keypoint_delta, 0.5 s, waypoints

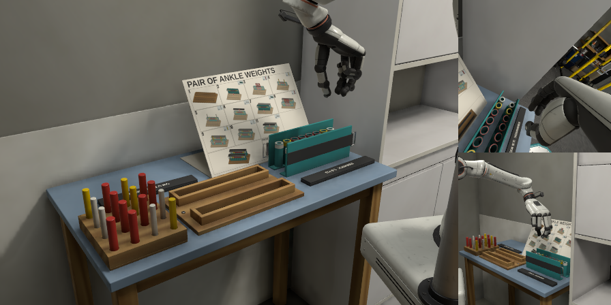R 295 314 1229, 0 100 1, 90 -1 43, 26, tips 22 45 175, 33 91 177, 9 92 176, -14 57 93, -30 55 83. Base. Camera 1357, -1 38 93, 100 1 0

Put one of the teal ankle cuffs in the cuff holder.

R486541510486501524515501470t500493501i500504501m500503501r500500501l500500501 B500500500
